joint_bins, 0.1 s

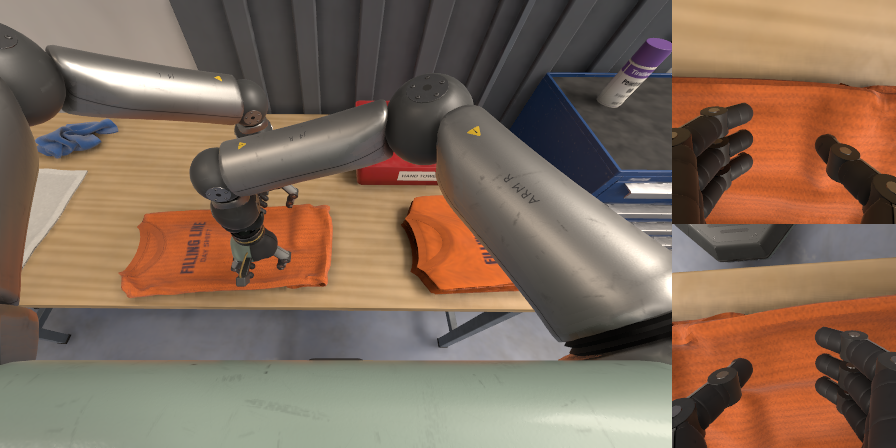R joints 90 -17 -107 82 -72 2 99, 392 169 881, 0 1 -100, -1 100 1, 51, tips 0 -35 145, 23 33 147, 0 33 147, -23 33 147. L joints 101 23 -126 87 -59 12 -116, 576 166 878, 0 0 -100, 0 -100 0, 50, tips 0 35 145, 23 -33 147, 0 -33 147, -23 -33 147. Torso joints 766. Base. Head 0 57. Camera 126 2 1479, 54 0 -84, 0 -100 0

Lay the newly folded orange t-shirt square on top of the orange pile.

128 125 128 124 128 129 127 104 128 128 128 128 128 128 128 128 128 128 128 128 128 131 128 129 128 127 126 102 128 128 128 128 128 128 128 128 128 128 128 128 128 128 128 128 128 128
